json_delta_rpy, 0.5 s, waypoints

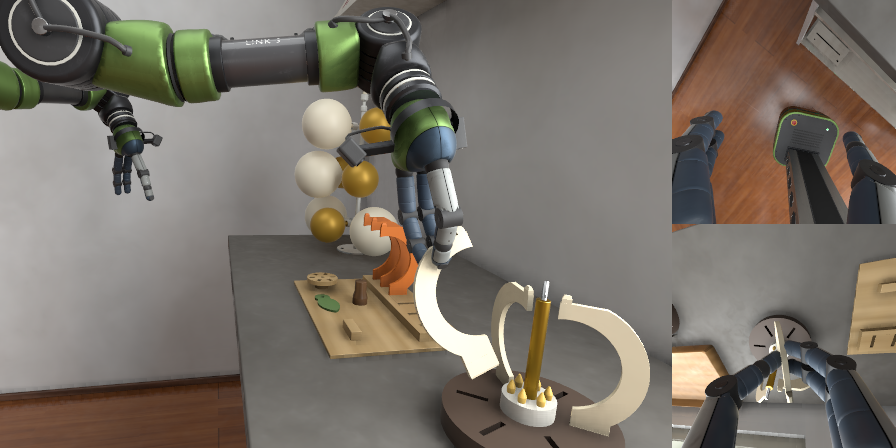R 411 -560 986, 9 -20 -97, 47 87 -14, 0, tips 0 -9 144, 12 8 146, -12 8 146. L 345 281 946, 11 -1 -99, 14 -99 2, 126, tips 0 75 145, 12 -74 147, -12 -74 147. Camera 44 -842 1098, 62 76 -19, 78 -63 5

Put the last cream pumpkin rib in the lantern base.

{"right": {"position": {"x": -8.8, "y": -36.4, "z": -26.0}, "rotation": {"roll": 1.0, "pitch": 11.1, "yaw": 20.9}, "thumb": {"thumb_x": 0.0, "thumb_y": 21.3, "thumb_z": -11.3}, "index": {"index_x": 0.0, "index_y": -18.5, "index_z": -9.4}, "middle": {"middle_x": 0.0, "middle_y": -17.5, "middle_z": -9.0}}, "left": {"position": {"x": 0.0, "y": -0.5, "z": 0.2}}}
